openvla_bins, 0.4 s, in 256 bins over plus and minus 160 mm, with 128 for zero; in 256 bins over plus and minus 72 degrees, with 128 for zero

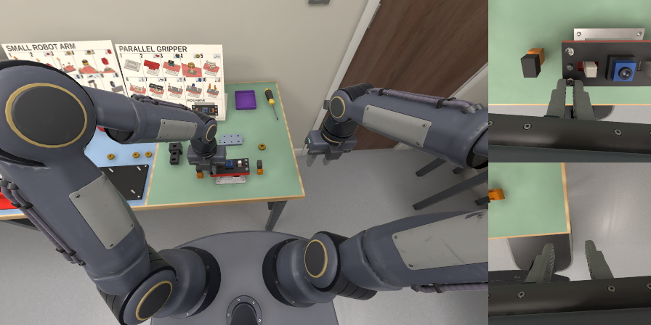R 222 -3 589, 0 53 85, 100 -6 4, 40. L -112 28 677, -1 53 85, 100 2 -1, 9. Base. Head -4 58. Camera 671, 0 -53 -85

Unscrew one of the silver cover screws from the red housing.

128 128 128 128 128 128 93 131 127 129 128 81 53 14 128 128 128 128 128
